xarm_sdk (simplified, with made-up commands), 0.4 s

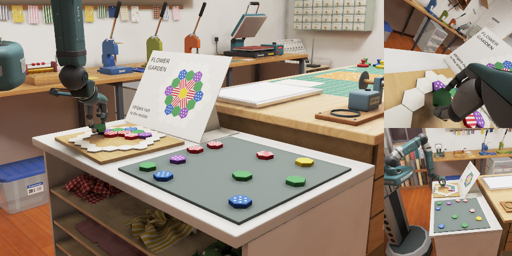R 367 405 56, 8 19 -98, 68 71 19, 25, tips 15 19 124, 15 72 126, 6 44 64. Base. Camera 137 -961 399, 36 90 -25, 92 -38 -1
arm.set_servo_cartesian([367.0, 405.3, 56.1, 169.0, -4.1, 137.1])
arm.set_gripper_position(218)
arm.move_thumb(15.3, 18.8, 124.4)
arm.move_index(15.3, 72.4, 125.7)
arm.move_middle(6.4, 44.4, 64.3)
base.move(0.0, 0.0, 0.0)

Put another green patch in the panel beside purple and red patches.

arm.set_servo_cartesian([362.3, 411.7, 50.6, 168.8, -4.4, 137.5])
arm.set_gripper_position(82)
arm.move_thumb(15.3, 26.2, 123.4)
arm.move_index(15.8, 65.9, 124.9)
arm.move_middle(6.4, 44.4, 64.2)
base.move(0.1, 0.0, 0.0)
